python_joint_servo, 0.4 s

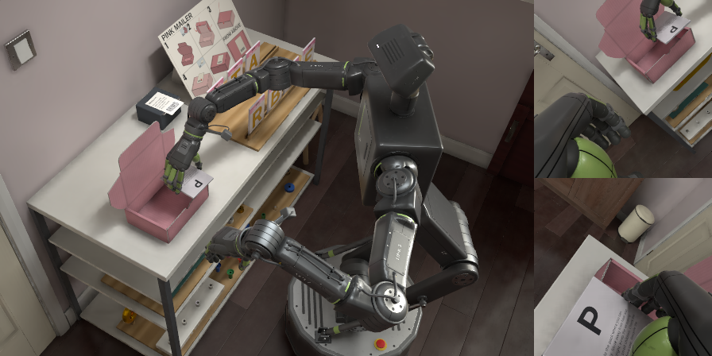R joints 76 21 -76 69 82 -57 -13, 602 -17 890, 2 0 -100, 54 84 1, 95, tips 15 -13 122, 20 98 126, 4 96 125, -13 96 122, -27 94 108. L joints 66 78 -40 100 102 -82 -18, 441 377 1060, 0 0 -100, -76 65 0, 39, tips 15 -20 124, 21 -74 125, 4 -74 126, -12 -75 122, -27 -77 109. Torso joints 383. Base. Camera 393 1152 2221, -2 -67 -75, -100 -1 4
right.servo_j([1.325, 0.358, -1.319, 1.201, 1.424, -0.990, -0.233])
right.gripper.move(0.095)
right.move_thumb(0.015, -0.013, 0.122)
right.move_index(0.020, 0.098, 0.126)
right.move_middle(0.004, 0.096, 0.125)
right.move_ring(-0.013, 0.096, 0.122)
right.move_little(-0.027, 0.094, 0.108)
left.servo_j([1.159, 1.363, -0.702, 1.753, 1.783, -1.430, -0.313])
left.gripper.move(0.039)
left.move_thumb(0.015, -0.020, 0.124)
left.move_index(0.021, -0.074, 0.125)
left.move_middle(0.004, -0.074, 0.126)
left.move_ring(-0.012, -0.075, 0.122)
left.move_little(-0.027, -0.077, 0.109)
torso.move(0.383)
base.move(0.000, 0.000, 0.000)

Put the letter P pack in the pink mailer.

right.servo_j([1.316, 0.218, -1.284, 0.967, 1.509, -0.992, -0.486])
right.gripper.move(0.080)
right.move_thumb(0.013, -0.007, 0.123)
right.move_index(0.020, 0.097, 0.126)
right.move_middle(0.004, 0.091, 0.125)
right.move_ring(-0.012, 0.092, 0.123)
right.move_little(-0.028, 0.096, 0.107)
left.servo_j([1.160, 1.363, -0.702, 1.757, 1.783, -1.430, -0.309])
left.gripper.move(0.040)
left.move_thumb(0.015, -0.019, 0.124)
left.move_index(0.021, -0.073, 0.125)
left.move_ring(-0.012, -0.076, 0.122)
